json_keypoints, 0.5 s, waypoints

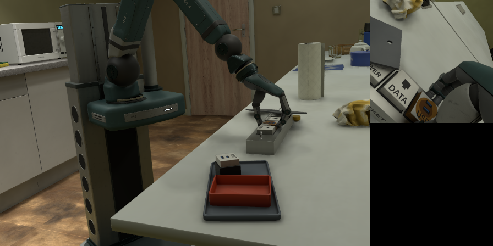R 530 197 52, 5 -10 -99, 86 50 0, 36, tips 15 21 124, 21 72 125, 4 72 125. Base. Camera 1216 -565 318, -80 55 -24, 58 81 -8
{"arm": {"points": [524.0, 208.7, 171.0, 506.0, 182.9, 51.8, 554.8, 211.2, 51.6], "thumb": [15.3, 20.6, 124.2], "index": [21.0, 71.9, 125.1], "middle": [3.8, 72.0, 125.4]}, "base": [0.0, 0.0, 0.000]}

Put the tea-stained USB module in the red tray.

{"arm": {"points": [524.7, 209.0, 190.0, 513.6, 186.6, 70.8, 549.3, 207.6, 70.7], "thumb": [17.3, 47.6, 117.3], "index": [20.0, 57.9, 122.1], "middle": [4.8, 60.0, 122.4]}}
